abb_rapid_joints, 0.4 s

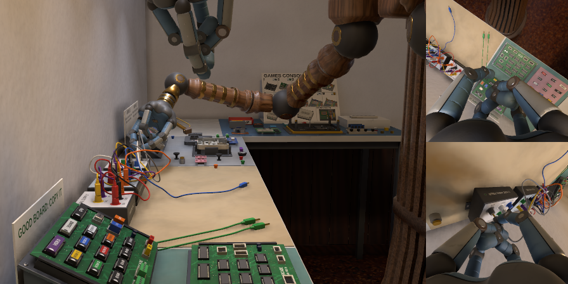R joints 78 58 -80 101 93 -67 -46, 710 -341 91, 39 66 -65, 32 56 76, 0, tips 0 20 148, 14 1 176, 0 -25 106, -13 2 175. L joints 74 111 -81 104 134 -95 19, 543 364 364, -23 -30 -93, -95 26 15, 0, tips 0 -20 148, 20 0 179, 0 24 107, -20 0 179. Torso joints 300. Base. Camera 581 1174 383, -6 -98 -18, -100 6 0
T_ROB_R: MoveAbsJ [78.2,57.7,-80.1,101.4,93.5,-67.5,-46.2], vmax, fine, tool0;
T_ROB_R: g_MoveTo 0.0;
T_ROB_R: Set_thumb [0.0,20.2,148.3];
T_ROB_R: Set_index [13.6,1.4,175.5];
T_ROB_R: Set_middle [0.0,-24.8,105.7];
T_ROB_R: Set_ring [-12.7,1.7,175.3];
T_ROB_L: MoveAbsJ [74.4,110.6,-81.4,103.8,133.9,-94.8,19.5], vmax, fine, tool0;
T_ROB_L: g_MoveTo 0.0;
T_ROB_L: Set_thumb [0.0,-20.3,148.2];
T_ROB_L: Set_index [20.1,-0.1,178.9];
T_ROB_L: Set_middle [0.0,23.9,106.9];
T_ROB_L: Set_ring [-20.1,-0.4,179.2];
Set_torso [299.9];
Set_base [0.0,0.0,0.0];

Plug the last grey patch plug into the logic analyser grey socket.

T_ROB_R: MoveAbsJ [78.3,56.9,-80.5,100.9,93.0,-67.3,-47.0], vmax, fine, tool0;
T_ROB_R: Set_thumb [0.0,26.0,141.1];
T_ROB_R: Set_index [1.6,0.6,168.1];
T_ROB_R: Set_middle [0.0,-25.7,112.9];
T_ROB_R: Set_ring [-0.7,0.9,168.3];
T_ROB_L: Set_thumb [0.0,-25.8,141.2];
T_ROB_L: Set_index [20.2,0.0,178.4];
T_ROB_L: Set_middle [0.0,25.4,113.6];
T_ROB_L: Set_ring [-20.3,-0.2,178.6];
